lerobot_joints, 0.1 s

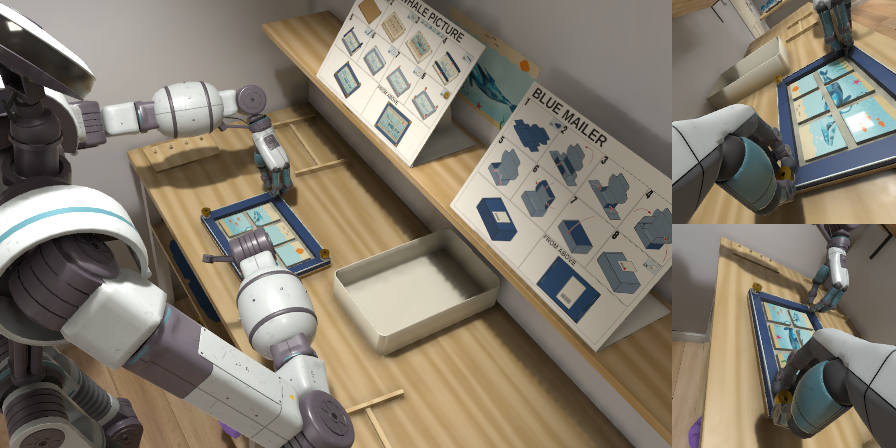R joints 53 33 -79 119 31 -61 28, 447 100 53, -1 0 -100, 56 83 -1, 13, tips 22 42 153, 34 75 154, 9 76 154. L joints 39 48 -27 80 88 -75 -72, 650 395 54, 1 0 -100, -24 97 -1, 13, tips 21 -42 152, 34 -76 154, 9 -75 154. Torso joints 548. Base. Camera -26 -972 1342, 40 61 -68, 86 -51 5
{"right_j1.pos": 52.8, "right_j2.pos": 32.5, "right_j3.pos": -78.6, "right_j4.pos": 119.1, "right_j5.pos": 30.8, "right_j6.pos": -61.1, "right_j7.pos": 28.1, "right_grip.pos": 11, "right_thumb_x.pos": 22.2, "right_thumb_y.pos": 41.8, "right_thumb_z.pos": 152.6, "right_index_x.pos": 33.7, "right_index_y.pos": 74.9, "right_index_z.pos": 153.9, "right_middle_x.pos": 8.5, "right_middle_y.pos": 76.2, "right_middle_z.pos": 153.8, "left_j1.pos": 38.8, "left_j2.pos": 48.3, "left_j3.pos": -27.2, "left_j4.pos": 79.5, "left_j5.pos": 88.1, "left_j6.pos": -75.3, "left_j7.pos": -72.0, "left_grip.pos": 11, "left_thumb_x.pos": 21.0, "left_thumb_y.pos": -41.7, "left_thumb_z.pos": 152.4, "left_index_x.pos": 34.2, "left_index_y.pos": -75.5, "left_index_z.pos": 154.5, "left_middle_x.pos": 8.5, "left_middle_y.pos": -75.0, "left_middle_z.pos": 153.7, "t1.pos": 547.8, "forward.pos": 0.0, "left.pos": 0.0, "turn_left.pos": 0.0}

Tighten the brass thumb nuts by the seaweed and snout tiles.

{"right_j1.pos": 43.8, "right_j2.pos": 27.6, "right_j3.pos": -73.5, "right_j4.pos": 121.6, "right_j5.pos": 10.9, "right_j6.pos": -77.9, "right_j7.pos": 50.6, "right_grip.pos": 0, "right_thumb_x.pos": 22.8, "right_thumb_y.pos": 62.0, "right_thumb_z.pos": 145.5, "right_index_x.pos": 31.8, "right_index_y.pos": 65.7, "right_index_z.pos": 150.9, "right_middle_x.pos": 8.3, "right_middle_y.pos": 66.7, "right_middle_z.pos": 149.7, "left_j1.pos": 47.8, "left_j2.pos": 44.5, "left_j3.pos": -33.5, "left_j4.pos": 69.9, "left_j5.pos": 90.0, "left_j6.pos": -91.5, "left_j7.pos": -95.2, "left_grip.pos": 0, "left_thumb_x.pos": 24.0, "left_thumb_y.pos": -58.7, "left_thumb_z.pos": 146.4, "left_index_x.pos": 31.9, "left_index_y.pos": -64.7, "left_index_z.pos": 150.5, "left_middle_x.pos": 8.5, "left_middle_y.pos": -68.0, "left_middle_z.pos": 150.7, "t1.pos": 547.7, "forward.pos": 0.0, "left.pos": -0.1, "turn_left.pos": 0.0}
